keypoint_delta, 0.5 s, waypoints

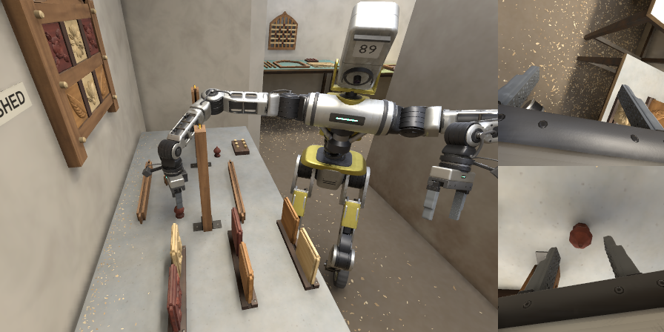R -250 614 745, 0 100 -1, -46 1 89, 62. L 512 442 499, -14 91 -40, -91 -28 -32, 110. Base. Camera 695, 1 53 85, 100 -3 0

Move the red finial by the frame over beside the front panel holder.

R501559499501501501501501501 L500500500 B500500500
